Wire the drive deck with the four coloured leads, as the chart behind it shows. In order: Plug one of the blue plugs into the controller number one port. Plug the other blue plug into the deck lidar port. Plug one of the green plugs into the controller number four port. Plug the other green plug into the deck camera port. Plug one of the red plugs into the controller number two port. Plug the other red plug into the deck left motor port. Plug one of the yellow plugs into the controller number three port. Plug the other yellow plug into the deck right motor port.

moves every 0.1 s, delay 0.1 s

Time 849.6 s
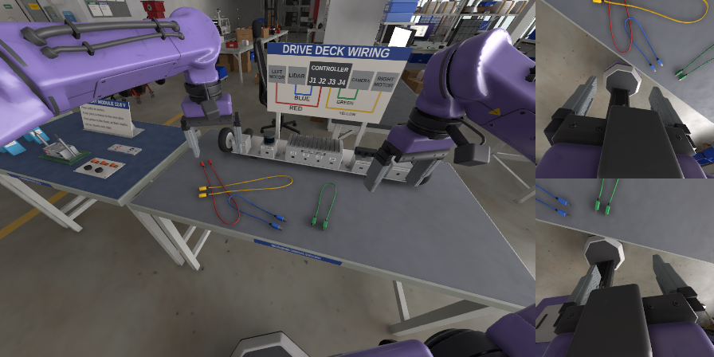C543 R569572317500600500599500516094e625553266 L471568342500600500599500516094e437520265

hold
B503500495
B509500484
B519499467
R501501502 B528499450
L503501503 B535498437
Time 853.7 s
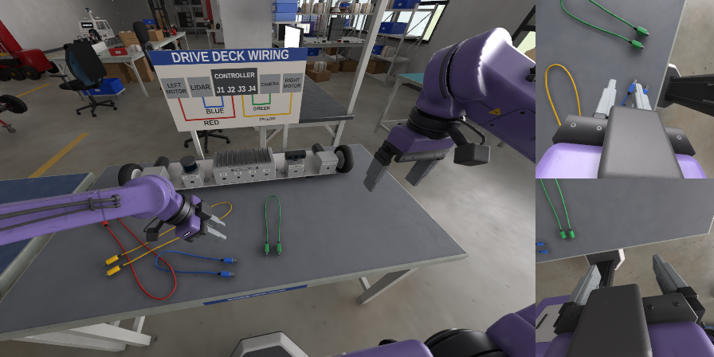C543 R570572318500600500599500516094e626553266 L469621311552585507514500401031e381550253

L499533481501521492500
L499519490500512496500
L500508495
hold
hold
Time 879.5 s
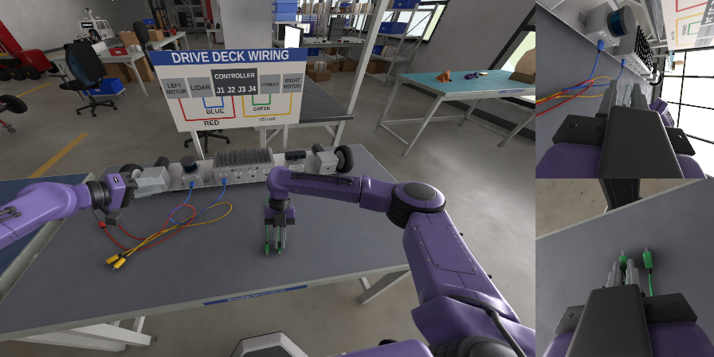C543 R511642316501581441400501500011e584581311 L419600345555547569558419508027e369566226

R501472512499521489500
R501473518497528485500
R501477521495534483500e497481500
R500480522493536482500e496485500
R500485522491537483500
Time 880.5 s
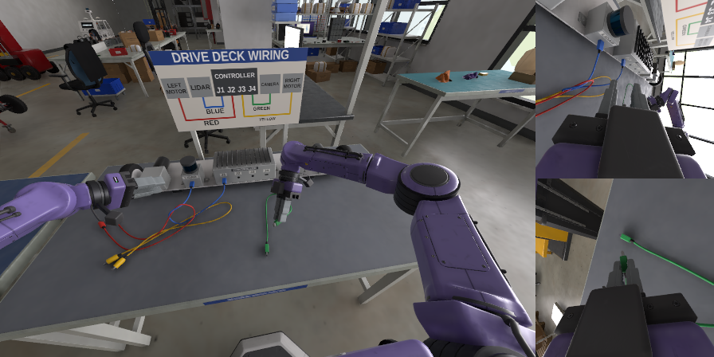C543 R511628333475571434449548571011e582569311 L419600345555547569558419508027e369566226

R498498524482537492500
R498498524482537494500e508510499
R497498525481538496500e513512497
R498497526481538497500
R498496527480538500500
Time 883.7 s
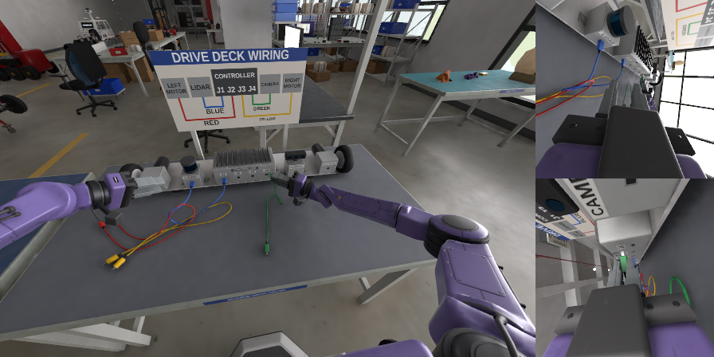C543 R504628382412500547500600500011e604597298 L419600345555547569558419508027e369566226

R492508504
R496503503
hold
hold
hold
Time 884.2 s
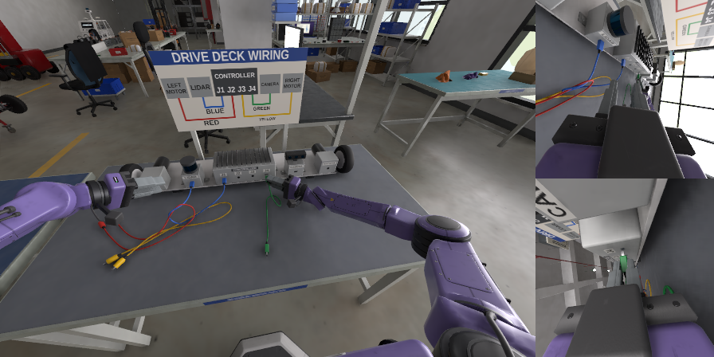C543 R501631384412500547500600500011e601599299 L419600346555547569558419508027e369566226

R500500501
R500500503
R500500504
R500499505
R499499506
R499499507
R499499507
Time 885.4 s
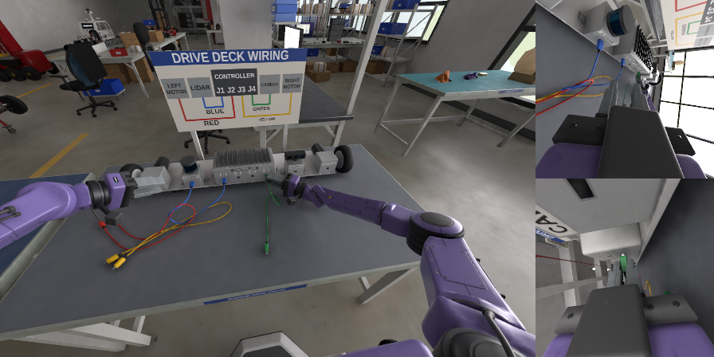C543 R501631387411500546500600500011e598598302 L419600346555546569558419508027e369566227

hold
hold
hold
R500499503
R500499501500502500516
R500500500
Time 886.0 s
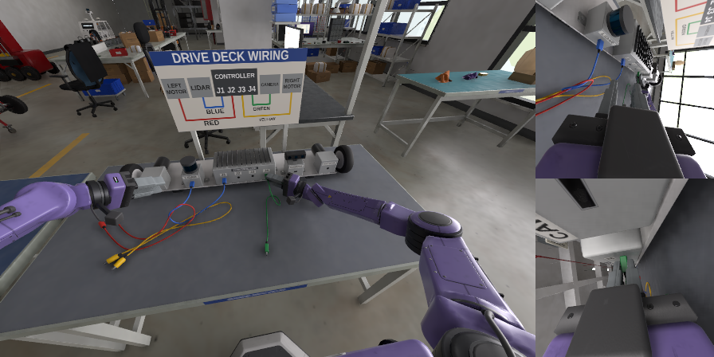C543 R501631387412500547500600500023e598598302 L419600346555547569558419508027e369566227

R500500499
hold
L500499499
R505500497
R510500495
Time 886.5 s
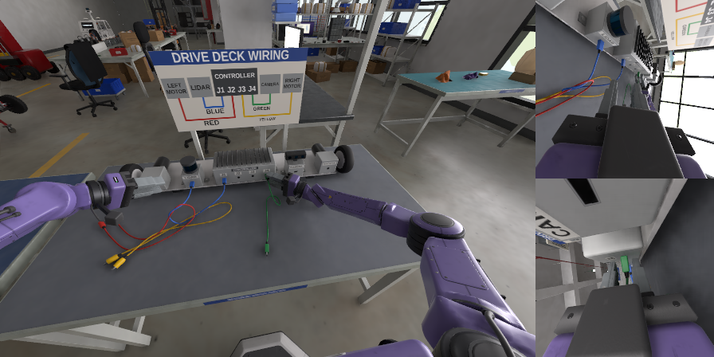C543 R501631387412500547500600500027e599598301 L419600345555547569558419508027e369566226

R518498489
R523494484
R523484478
R519473475500499500500
R511466471501495498500
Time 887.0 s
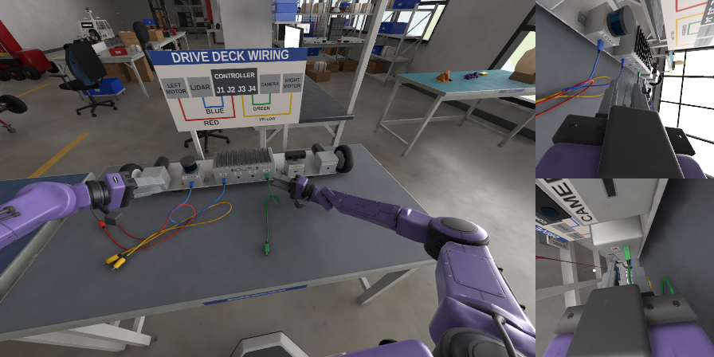C543 R509627380412500548500600500027e609595295 L419600345555547569558419508027e369566226

R504466469501490496500
R497475467503481492500
R493487467504473488500
R491499467506466484500
R491505468508463482500
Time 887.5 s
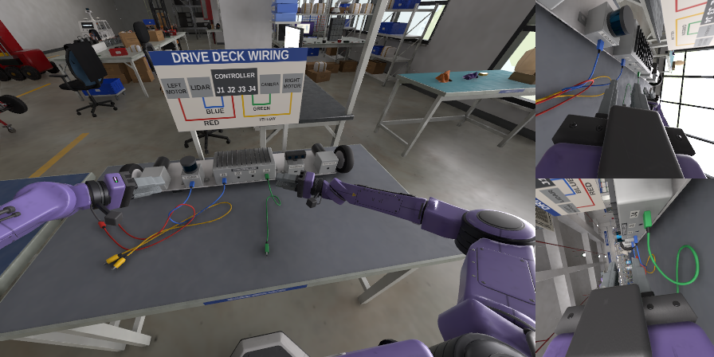C543 R509617366403510523511599506027e612582294 L419600345555547569558419508027e369566226

R492508469510461482500
R494508470512461483503e470485524
R496508471514460484500
R497508472515460485500
R497508473516460487500
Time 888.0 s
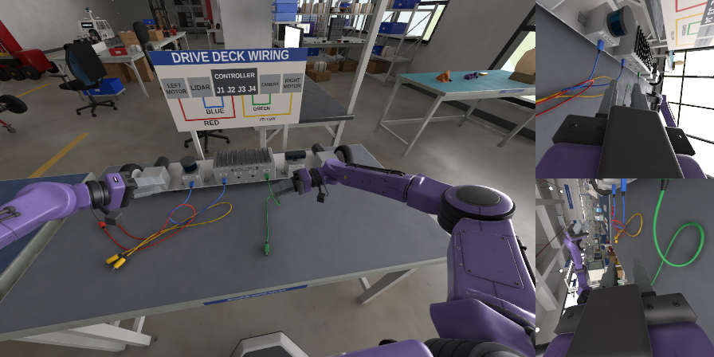C543 R506621354409533473523591534030e601575303 L419600345555547569558419508027e369566226

R498508474517461489500
R498507475519461492500
R499507476520461494500
R499506477520460496500
R499506478520460497500
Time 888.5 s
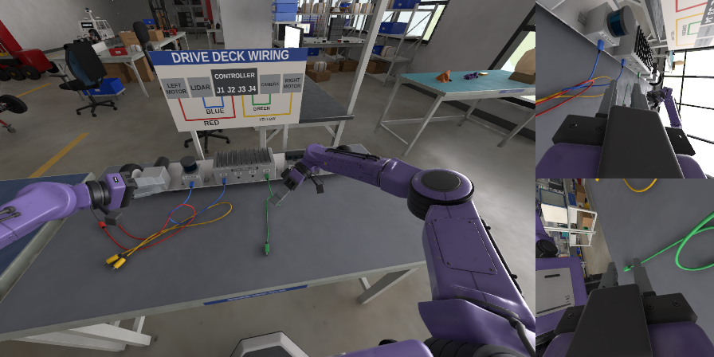C543 R506624343440554441504575566030e586571310 L419600345555547569558419508027e369566226

R499506479520461500500
R499506480520461502500e479495505
R499506480519461505500
R499506481519461506500
R498506482518462509500
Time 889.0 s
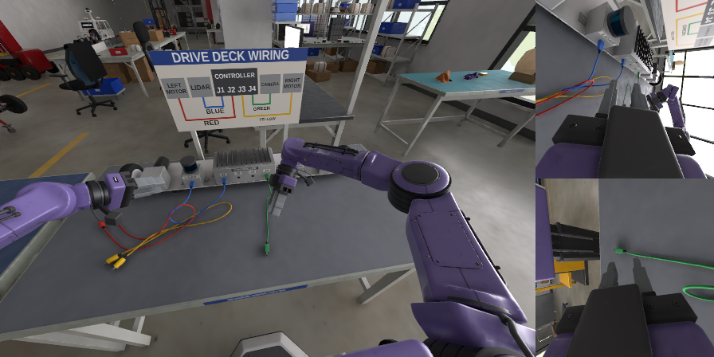C543 R505626335474571435460553574030e577568312 L419600345555547569558419508027e369566226

R497505482517462511500
R497504482515462513500
R496504482514461514500e501504500
R495504481513462515500e504508500
R494505480511462517500
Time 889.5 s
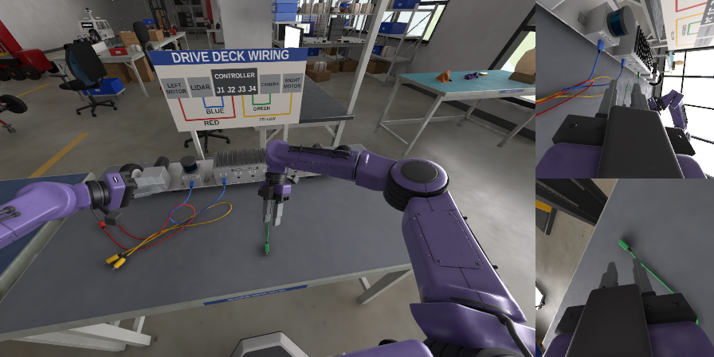C543 R504628327494582444416526548030e576569312 L419600345555547569558419508027e369566226

R493505478508464517500
R493505477506466517500
R493504480504472514500
R495502485502480511500
R498501492501489506500
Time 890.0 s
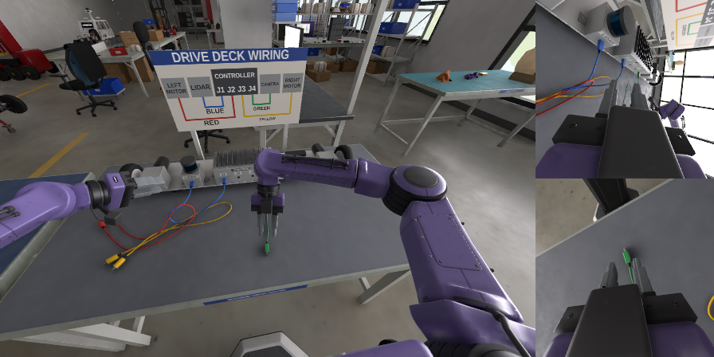C543 R501630318499587450400502506030e578572312 L419600345555547569558419508027e369566226

hold
hold
hold
R500506498499499500500
R500513497499498500500
R500523495499496500500e496516502
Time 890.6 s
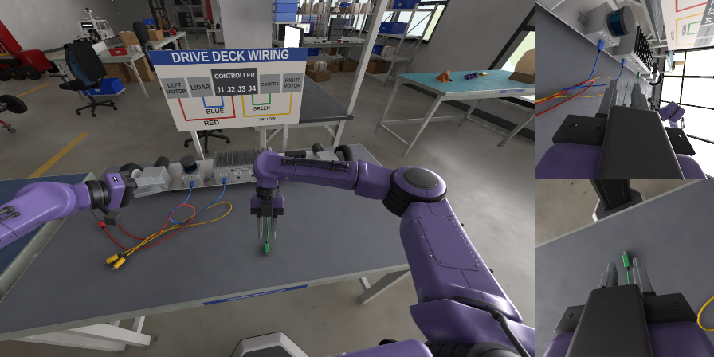C543 R501631317499587450400500501030e578574312 L419600345555547569558419508027e369566226

R500529495500496500500e497519502
R500531496e497519501
R501528497e499517500
R501520499
R500513499
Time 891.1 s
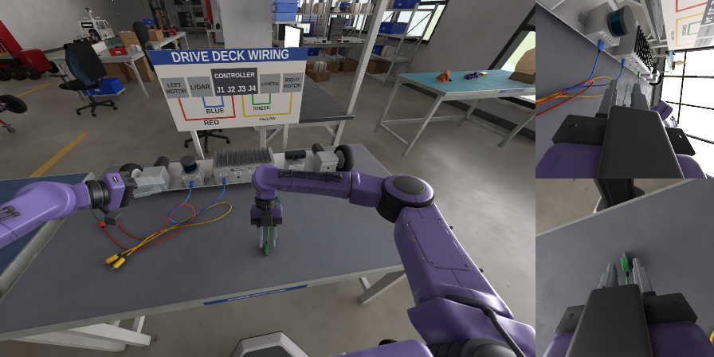C543 R501642316502586450400500497030e577581313 L419600345555547569558419508027e369566226

R500507500500500500500
hold
hold
hold
R500502500500500500470
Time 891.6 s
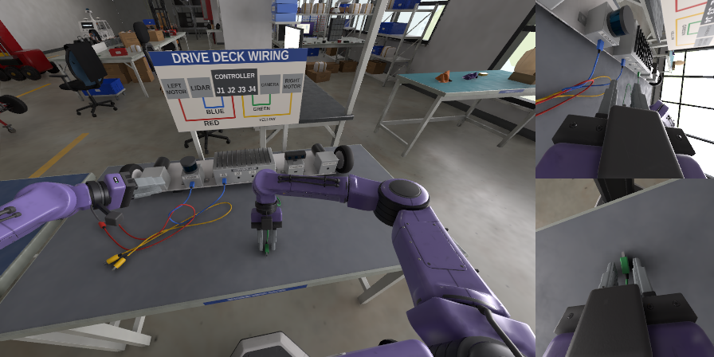C543 R501645316502586450400500497030e577582313 L419600345555547569558419508027e369566226

hold
hold
hold
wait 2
R500496500
R501490501501501500500
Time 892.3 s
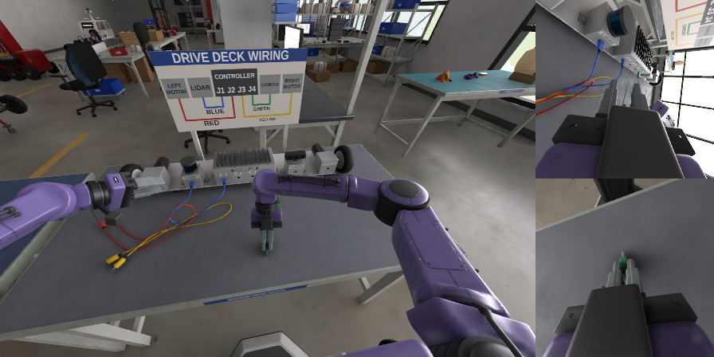C543 R501645316502586450400500497011e577582313 L419600346555547569558419508027e369566226

R503480504501505497500
R506472507500511494500
R510467513499521489500
R514467518497528486500
R517471523495534483500e504475497
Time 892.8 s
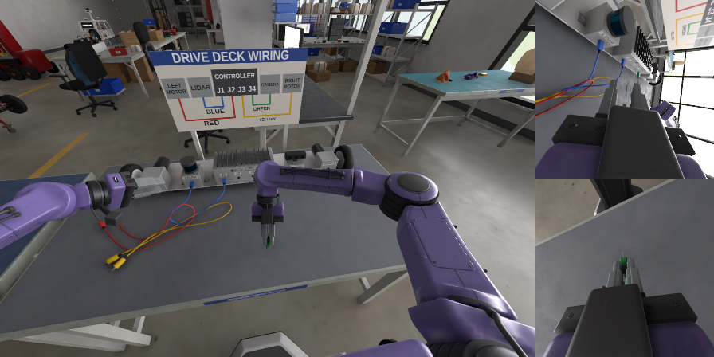C543 R503636319501586450401508512011e579573312 L419600345555546569558419508027e369566226

R518476524493536482500e505480496
R518483525492537482500
R518489524490537483500
R518495525488537484500
R517497525486537486500
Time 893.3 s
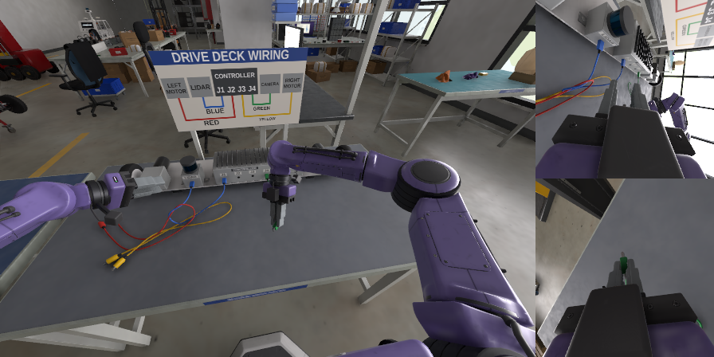C543 R511627329493581442426535557011e580566311 L419600345555547569558419508027e369566226

R517498526485537487500
R517498526484537489500e506506499
R516498526483537491500
R516498526482537493500
R515498527481537496500
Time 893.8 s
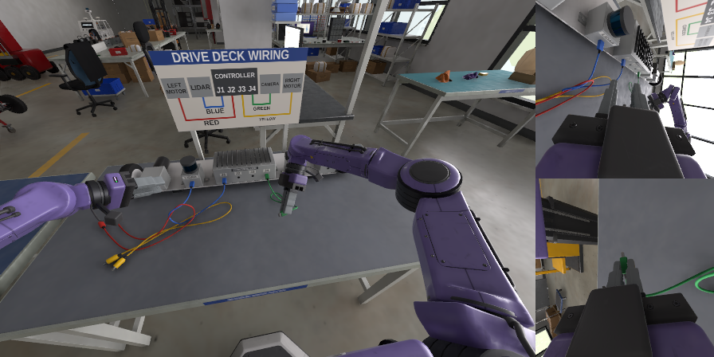C543 R518626340472569433472560575011e582568311 L419600345555547569558419508027e369566226

R515497528481537498500
R514496529481538500500
R515496529480538501500
R514496530480538504500
R515496531481537506500
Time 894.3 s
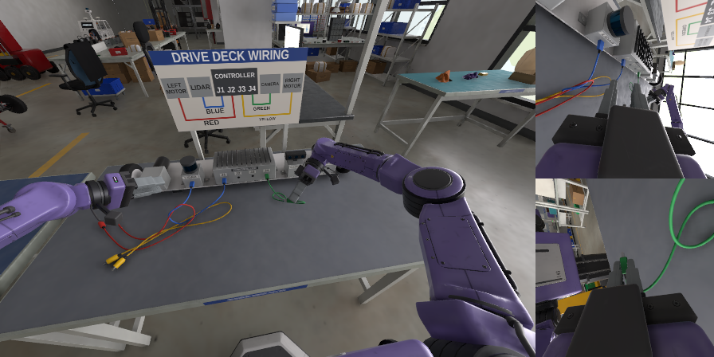C543 R524624352437551441511580558011e589573309 L419600345555547569558419508027e369566226

R515496532482537508500
R516495533484537510500
R516495534485538512500e533512483
R517495535486538514500e535512479
R519494537487538515500
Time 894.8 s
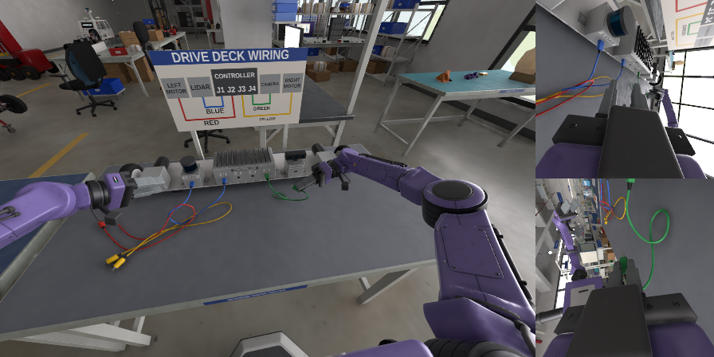C543 R530622366408529474523594525011e601577303 L419600345555547569558419508027e369566226

R521494538489537516500
R523492540491536517500
R524492539494534516500
R521491533496528514500
R516494524498521510500
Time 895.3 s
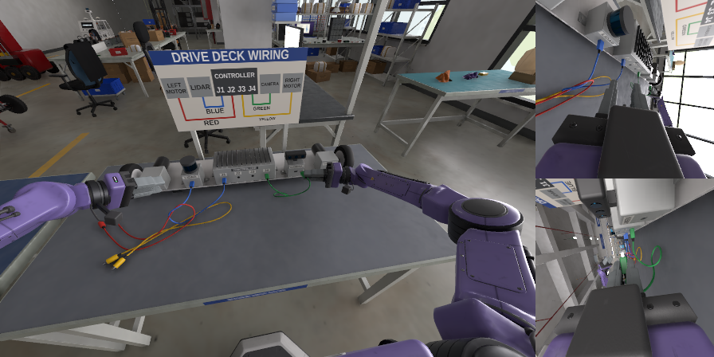C543 R539620382403506522507600502011e611582295 L419600345555547569558419508027e369566226

R509496513499512506500
hold
hold
hold
hold
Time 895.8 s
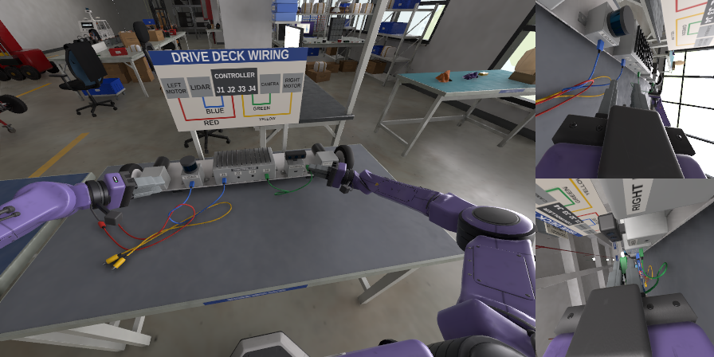C543 R543618387407500536500600500011e613583293 L419600345555547569558419508027e369566226

hold
R496504500500501500500
R492510500
R485519500
R480526501500501500500
R479527503500502500500
R481524504
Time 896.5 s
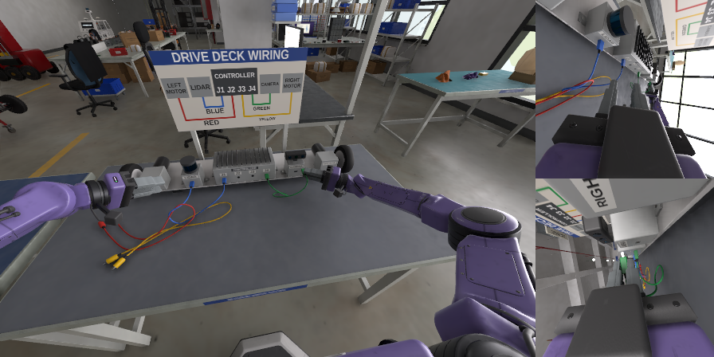C543 R537626387407500537500600500011e610586296 L419600345555547569558419508027e369566226

R487516505
R492509505
hold
hold
hold
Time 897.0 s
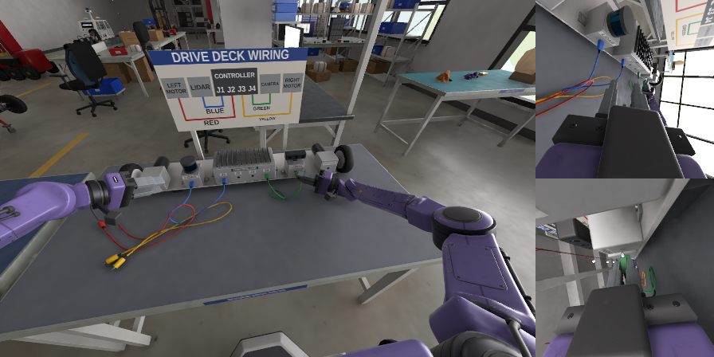C543 R533630389408500538500600500011e606589298 L419600345555547569558419508027e369566226

hold
R500501501
R500501503
R500501505
R500500506
R500500506500500499500
R499500506
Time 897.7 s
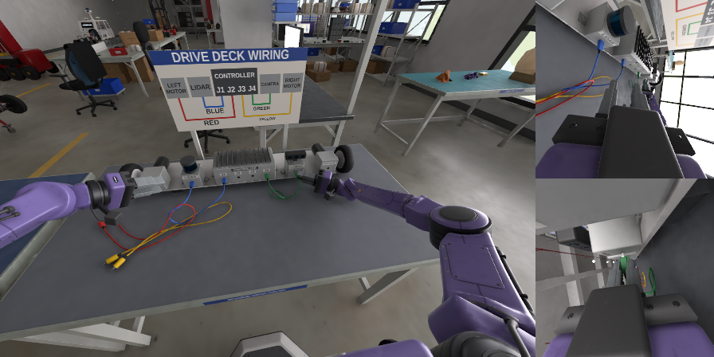C543 R533631390407500538500600500011e605589300 L419600345555547569558419508027e369566226

R499500507
R499500508
R499500510
R499500510
R499500511
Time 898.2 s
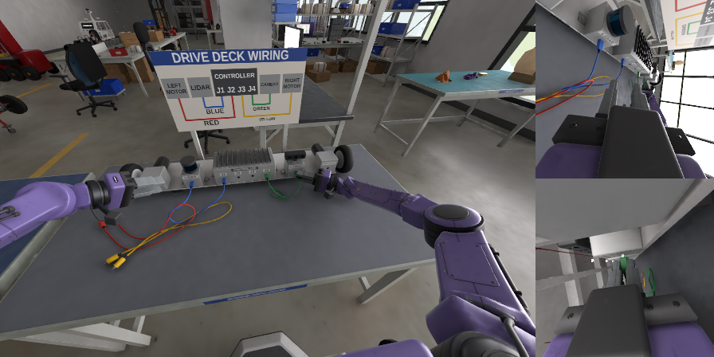C543 R532631392407500536501600500011e602590302 L419600346555546569558419508027e369566227

hold
hold
hold
hold
R500500503 L491506503499497503500
R500500501500502500516 L481512504497494507500
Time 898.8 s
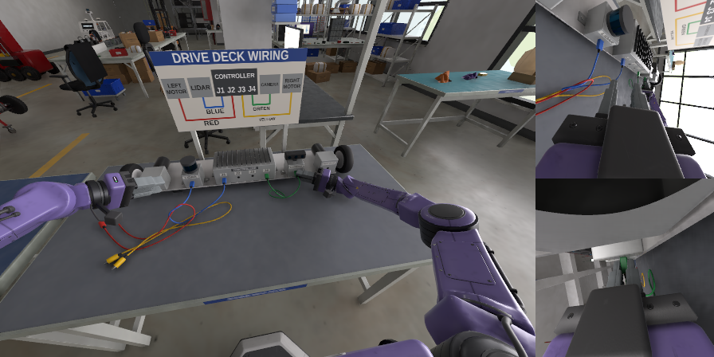C543 R532631393407500536501600500011e602590302 L419600346555546569558419508027e369566227

R500500500 L464521505495489514500
R501501498 L451527505493484520503e502490499
R505499496 L439531504490479525500e502489501
R511499494 L433531504487476528500e505481510
R519498491 L429527504484475528500e511465520
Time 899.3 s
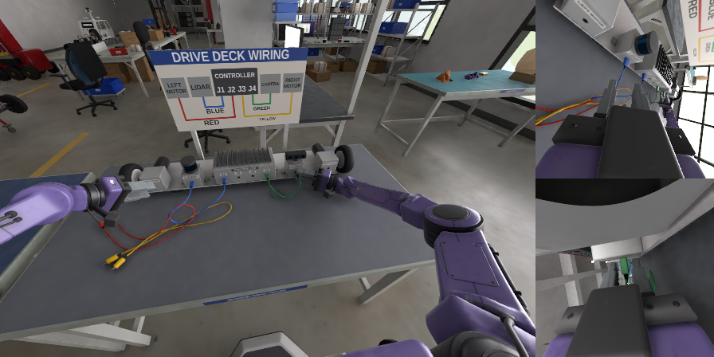C543 R533631392407500538501600500027e604590300 L402609347528563572572436528030e369563226

R525495487 L427521503482474528500e518454529
R525484481 L428517501481475526500
R521472476 L431517499480475524500
R513460473500500496500 L439525498480477521500
R508455470501499490500 L449533498481480517500e527484553
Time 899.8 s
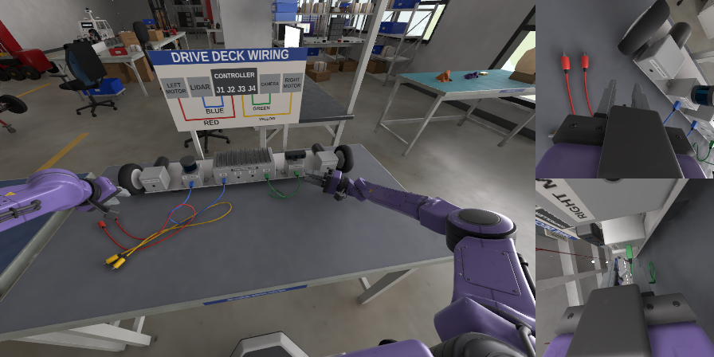C543 R542625385408501538501600500027e615584291 L372619348477581554572477566030e378545241

R505454468503499480500 L463534498485484513500e521497545
R505457467504499471500 L475528498490489508500
R506460467506499465500 L487517498494494505500
R507463470506499463500
R507470477505500469500
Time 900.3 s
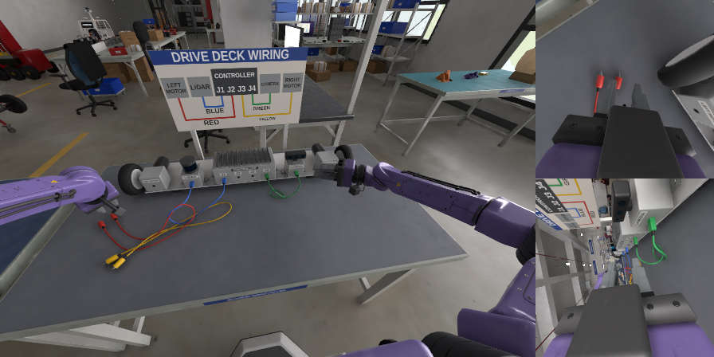C543 R545607371413530538535594505027e627570274 L359630347457584533560500580030e385545255

R506478485504500476500e506488483
R504489493502500486500
R502495497
hold
hold
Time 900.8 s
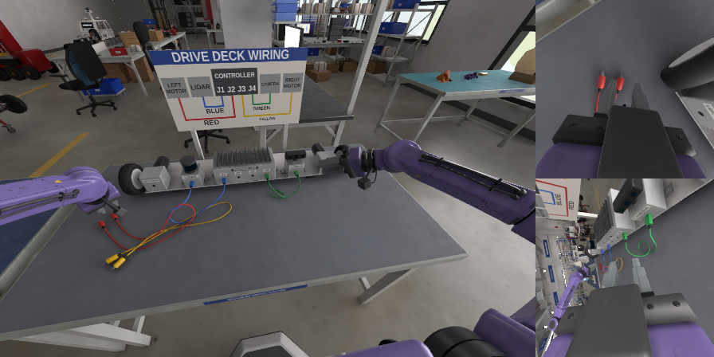C543 R547600366424550540558581509027e628567270 L359630347456584532560501580030e385545255

hold
L498506499501501500500
L496513499501503500500
L494523498501506500500
L493529498500508500500
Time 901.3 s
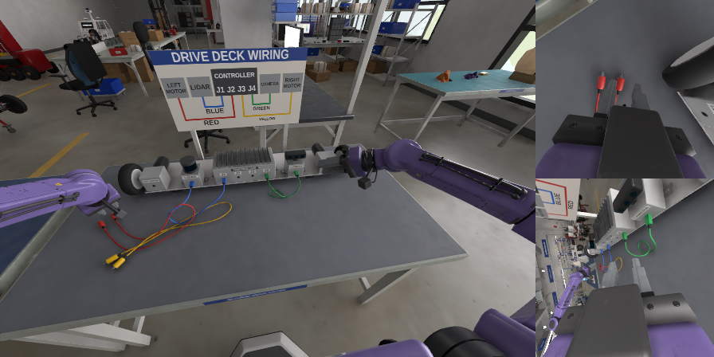C543 R547600366424550540558581509027e628567270 L358634347457584534562500579030e384547255

L494530497500507500500
L496527498
L499519499
L500513500e497508502
R500500500 Le497506500
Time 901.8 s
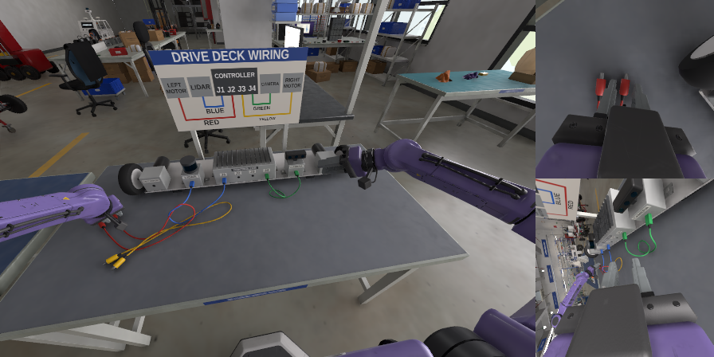C543 R547600366424551540558581509027e628567270 L356644346459584536567500575030e382551256

hold
hold
hold
L500501499500501499470
hold
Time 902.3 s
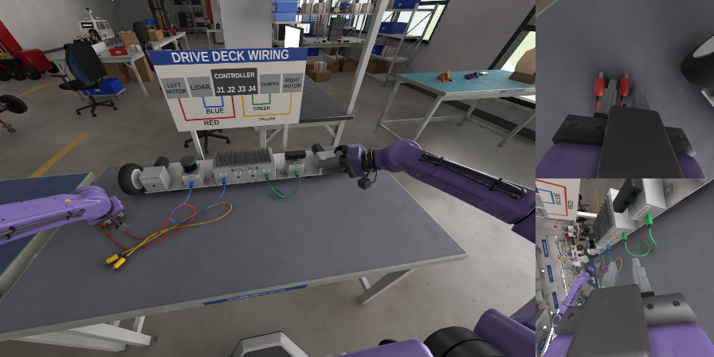C543 R547600366424550540558581509027e628567270 L356644346459584537567500575015e382552256

hold
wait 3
L500496500499499501500
L501489501
L508476503499501501500
L517465505500504500500
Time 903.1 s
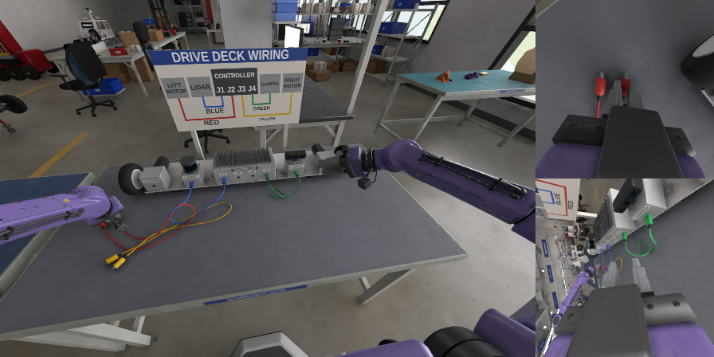C543 R547600366424551540558581509027e628567270 L357643346459584536567500575014e382550255

L532458509500507500500
L545457512500509500500e509479495
L558462517500511500500e513480502
L566468519500513500500e516482507
L572475521500514500500e520484513
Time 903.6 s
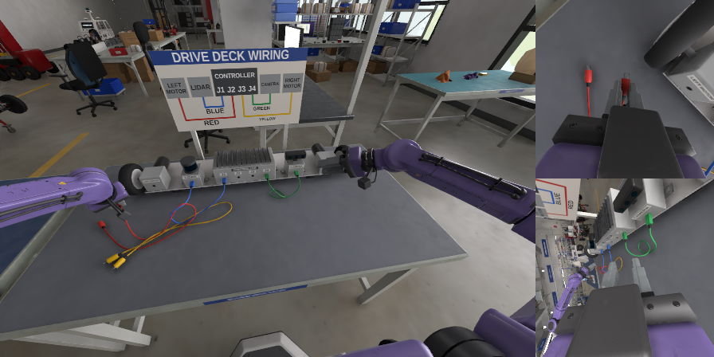C543 R547600366424551540558581509027e628567270 L373626351463584541575500566014e386542254

L574480520500514500500e522486517
L575485521500514499500e524488520
L575489520500515499500e525491522
L575493521500515499500e527494524
L576496520500515500500e528497526
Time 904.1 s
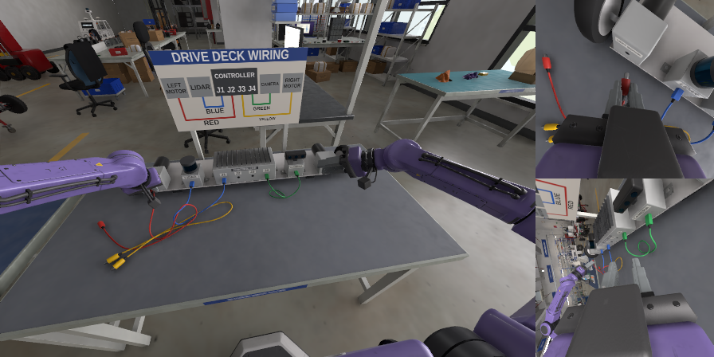C543 R547600366424551540558581509027e628567270 L404619359472584547587501549014e397537262

L576498521500514500500e530499527
L575501520500514500500e531502528
L575503520500514499500e533505528
L575506520500515499500e534508527
L573509519500514499500e535512527
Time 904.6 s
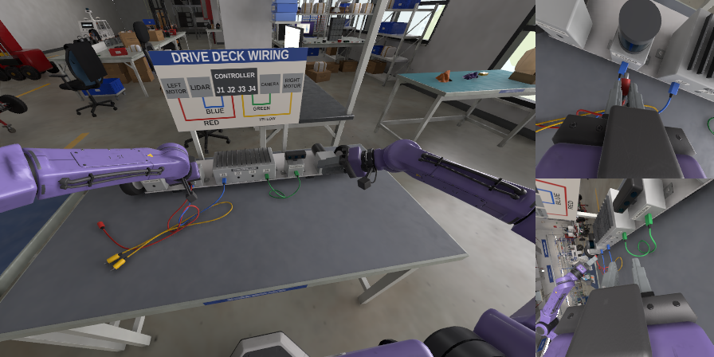C543 R547600366424551540558581509027e628567270 L436619368483584551595501531014e410538274

L568513518500512500500e535515526
L554514514501509500500
L538514510501506500500
L520510506
hold
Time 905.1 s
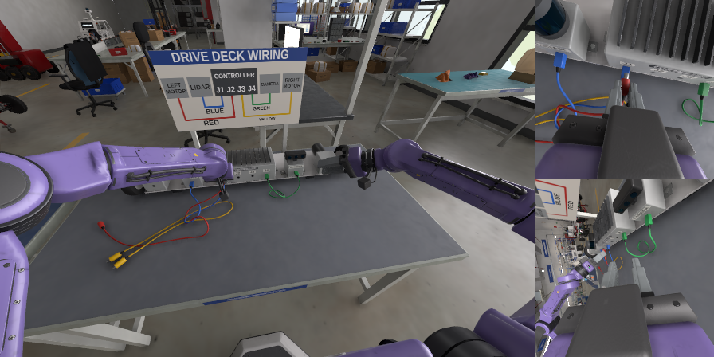C543 R547600366424551540558581509027e628567270 L460624374490584553599501516014e422543283

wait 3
L500499500
hold
hold
L504502501500501499500
L509505502
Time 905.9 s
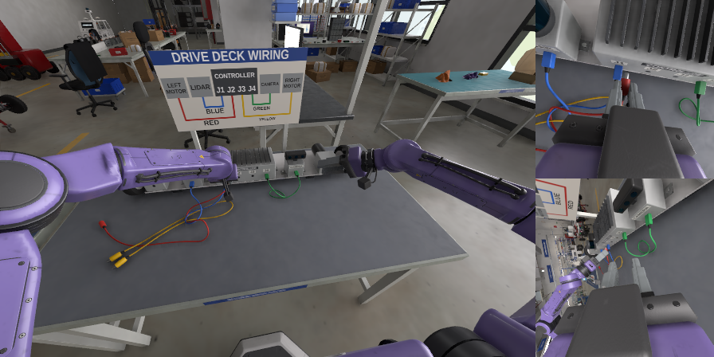C543 R547600366424551540558581509027e628567270 L462625375491584554599501516014e423543283

L518510504501501499500
L523513505
L524513507
L520510508501500500500e516512509
L513507508e510511507
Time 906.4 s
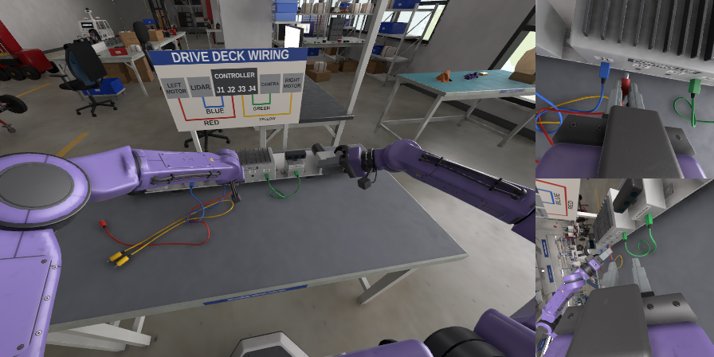C543 R547600366424551540558581509027e628567270 L469629377492584554599500515014e430547287

L507504506
L503502504
hold
hold
hold
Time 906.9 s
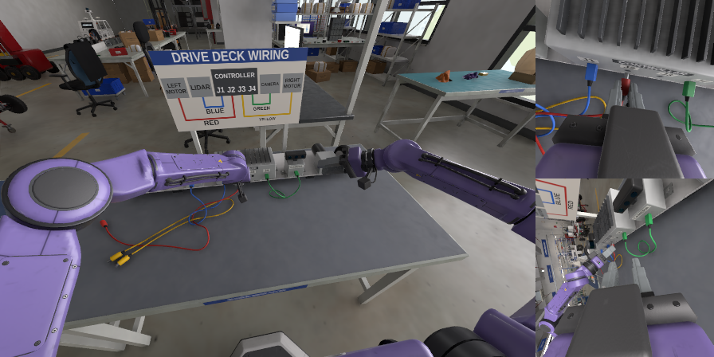C543 R547600366424551540558581509027e628567270 L472631379492583555599500515014e431549288

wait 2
L499500501
L499500503
L499501505
L499500506
L499500507
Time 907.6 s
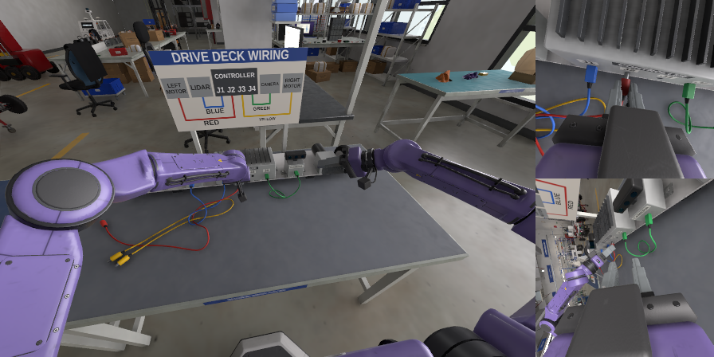C543 R547600366424551540558581509027e628567270 L472631380492583555599500515014e432550288

L498499507
L498500508
L498500509
L498500509
L497500511
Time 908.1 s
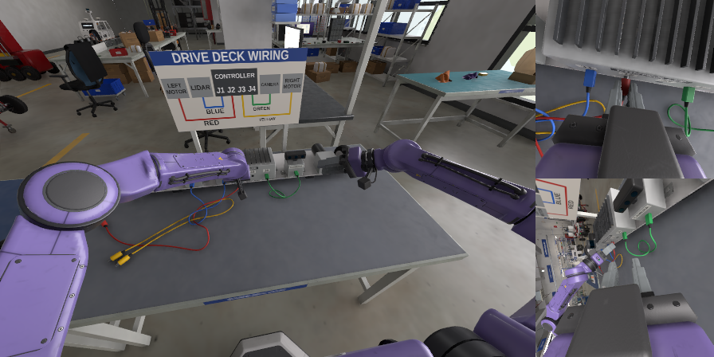C543 R547600366424550540558581509027e628567271 L471631383492584554599500515014e432552290

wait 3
L498500506
hold
hold
L498500504
L499500501502500501516
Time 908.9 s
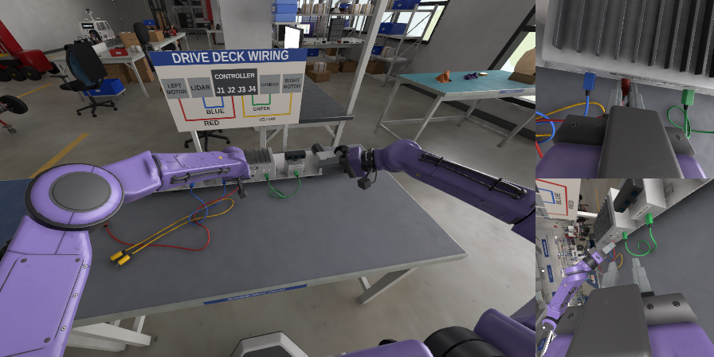C543 R547600366424550540558581509027e628567271 L471631384492584554599500515014e432553290

L499500500
L500500499
hold
hold
L500497498
